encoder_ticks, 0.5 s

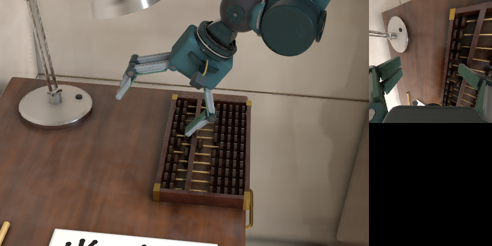R joints -28 28 159 11 59 70, 654 387 70, 38 38 -84, -59 -60 -54, 163. Torso joints 127. Camera -205 1047 830, 61 -53 -59, -64 -77 4
1728,2371,3860,2169,2716,2844,163,127

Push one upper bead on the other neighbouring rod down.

1730,2308,3806,2167,2723,2844,164,127
